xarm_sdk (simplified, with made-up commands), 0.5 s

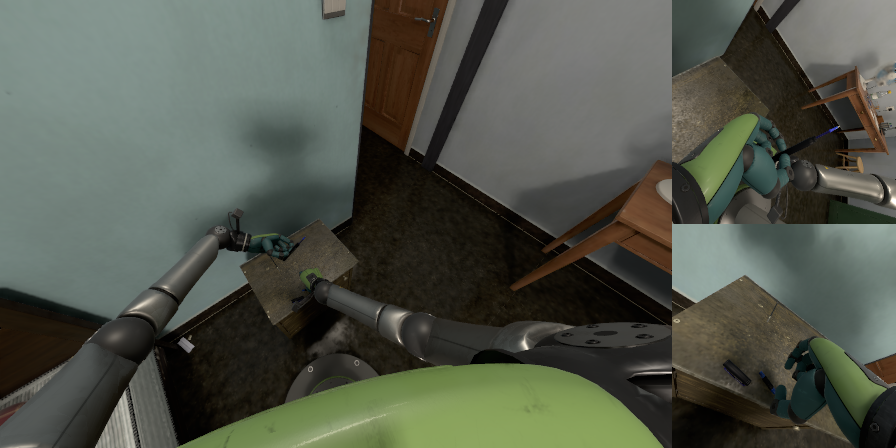R 478 6 45, 8 4 -100, 94 33 9, 15, tips 17 26 106, 17 68 108, 7 44 74, -10 40 66, -22 40 59. L 492 33 301, -73 -66 -18, -65 57 51, 0, tips 18 -36 106, 20 -56 107, 6 -45 62, -10 -43 56, -22 -42 51. Camera 121 -19 949, 57 -15 -81, -25 -97 0
right.set_servo_cartesian([477.8, 5.7, 44.9, 175.0, -0.4, 109.1])
right.set_gripper_position(134)
right.move_thumb(17.3, 25.7, 106.5)
right.move_index(17.3, 68.1, 108.1)
right.move_middle(6.7, 43.6, 73.6)
right.move_ring(-9.7, 40.3, 66.2)
right.move_little(-21.6, 39.6, 59.0)
left.set_servo_cartesian([491.5, 32.9, 301.5, 109.9, -57.2, -64.5])
left.set_gripper_position(0)
left.move_thumb(17.6, -36.4, 106.5)
left.move_index(19.5, -56.2, 107.4)
left.move_middle(6.4, -44.8, 62.2)
left.move_ring(-9.8, -42.9, 55.7)
left.move_little(-21.9, -41.9, 50.9)

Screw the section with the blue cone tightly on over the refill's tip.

right.set_servo_cartesian([477.8, 5.8, 35.9, 174.8, -0.3, 109.0])
right.set_gripper_position(138)
right.move_thumb(17.3, 25.7, 107.3)
right.move_middle(6.7, 43.7, 73.7)
right.move_ring(-9.8, 40.3, 65.6)
right.move_little(-21.4, 39.6, 59.0)
left.set_servo_cartesian([490.8, 22.9, 305.8, 108.3, -58.8, -63.8])
left.set_gripper_position(4)
left.move_thumb(17.6, -41.4, 103.5)
left.move_index(19.5, -50.2, 103.4)
left.move_middle(6.4, -44.8, 62.6)
left.move_ring(-9.9, -43.0, 55.3)
left.move_little(-21.6, -41.9, 51.0)
